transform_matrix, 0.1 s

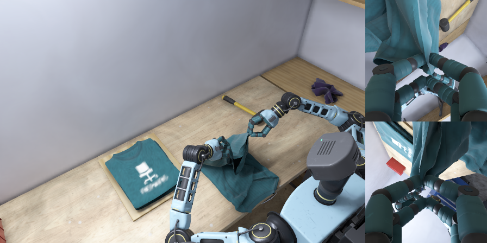R 454 -81 1120, 15 82 -55, -78 -24 -58, 0, tips 18 -11 129, 19 4 127, -19 5 128, -19 -5 128. L 462 67 1120, 15 -83 -54, 78 -24 58, 0, tips 19 9 129, 19 -6 128, -19 -5 128, -19 5 128. Base. Camera -96 610 2049, 61 -37 -71, -56 -83 -5
right matrix: 0.610 -0.778 0.150 0.454 -0.512 -0.243 0.824 -0.081 -0.605 -0.580 -0.546 1.120; gripper: 0.000; thumb: 0.018 -0.011 0.129; index: 0.019 0.004 0.127; middle: -0.019 0.005 0.128; ring: -0.019 -0.005 0.128
left matrix: 0.611 0.777 0.151 0.462 0.509 -0.239 -0.827 0.067 -0.607 0.582 -0.541 1.120; gripper: 0.000; thumb: 0.019 0.009 0.129; index: 0.019 -0.006 0.128; middle: -0.019 -0.005 0.128; ring: -0.019 0.005 0.128
base: 0.000 0.000 0.000

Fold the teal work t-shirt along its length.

right matrix: 0.679 -0.724 0.125 0.433 -0.493 -0.323 0.808 -0.067 -0.544 -0.610 -0.576 1.104; thumb: 0.019 0.010 0.118; index: 0.019 -0.021 0.110; middle: -0.019 -0.020 0.111; ring: -0.019 0.020 0.111
left matrix: 0.681 0.721 0.128 0.442 0.491 -0.320 -0.810 0.052 -0.543 0.615 -0.572 1.105; thumb: 0.019 -0.009 0.119; index: 0.019 0.020 0.111; middle: -0.019 0.019 0.112; ring: -0.019 -0.020 0.111
